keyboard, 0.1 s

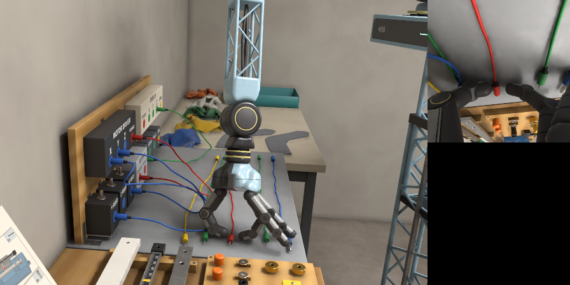R 65 523 925, -3 95 -32, 97 -6 -25, 24, tips 0 -25 158, 30 132 150, 0 22 161, -30 123 159. Base. Camera 529, 1 30 95, 100 -4 0

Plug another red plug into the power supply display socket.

-
